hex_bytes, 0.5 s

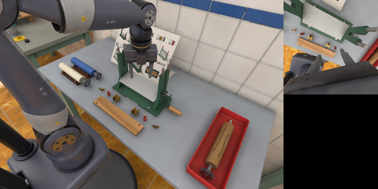R 3 374 463, 1 100 0, 100 -1 4, 62. Camera 607, 1 73 69, 100 -2 0

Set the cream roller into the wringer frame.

B4D2FB8018058055A36E9
